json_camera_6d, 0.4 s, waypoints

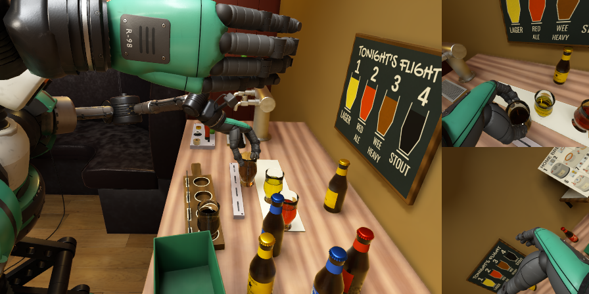R 19 -131 300, 56 -33 76, 82 33 -46, 96, tips 15 -12 123, 21 106 124, 4 106 125, -13 107 122, -28 104 102. L 78 31 795, 31 94 14, -69 32 -65, 42, tips 15 -16 124, 24 -73 125, 6 -73 125, -10 -41 58, -22 -40 53. Base. Camera 509, 3 -89 -46
{"right": {"position": [0.019, -0.131, 0.300], "rotation": [0.102, -0.884, -0.456, 0.825, 0.331, -0.458], "gripper": 0.096, "thumb": [0.015, -0.012, 0.123], "index": [0.021, 0.106, 0.124], "middle": [0.004, 0.106, 0.125], "ring": [-0.013, 0.107, 0.122], "little": [-0.028, 0.104, 0.102]}, "left": {"position": [0.078, 0.031, 0.795], "rotation": [0.655, -0.105, -0.748, -0.690, 0.318, -0.650], "gripper": 0.042, "thumb": [0.015, -0.016, 0.124], "index": [0.024, -0.073, 0.125], "middle": [0.006, -0.073, 0.125], "ring": [-0.010, -0.041, 0.058], "little": [-0.022, -0.040, 0.053]}, "base": [0.000, 0.000, 0.000]}

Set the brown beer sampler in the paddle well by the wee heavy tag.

{"right": {"position": [0.019, -0.131, 0.301], "rotation": [0.103, -0.884, -0.456, 0.824, 0.332, -0.458], "gripper": 0.096, "thumb": [0.015, -0.012, 0.123], "index": [0.021, 0.106, 0.124], "middle": [0.004, 0.106, 0.125], "ring": [-0.013, 0.107, 0.122], "little": [-0.028, 0.104, 0.102]}, "left": {"position": [0.024, 0.056, 0.740], "rotation": [0.471, -0.035, -0.881, -0.859, 0.212, -0.467], "gripper": 0.027, "thumb": [0.016, -0.035, 0.120], "index": [0.023, -0.062, 0.123], "middle": [0.006, -0.064, 0.123], "ring": [-0.010, -0.042, 0.056], "little": [-0.022, -0.041, 0.051]}, "base": [0.000, 0.000, 0.000]}
